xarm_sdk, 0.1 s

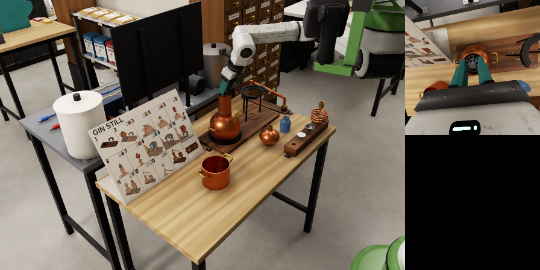R 880 -101 252, 41 -7 -91, -19 -98 0, 26. Base. Camera 278 1081 921, 43 -71 -56, -87 -50 -4
arm.set_servo_cartesian([879.8, -100.9, 251.8, -179.8, -24.4, -10.9])
arm.set_gripper_position(236)
base.move(0.0, 0.0, 0.0)

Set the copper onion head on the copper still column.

arm.set_servo_cartesian([865.0, -100.4, 273.4, -179.7, -24.4, -10.9])
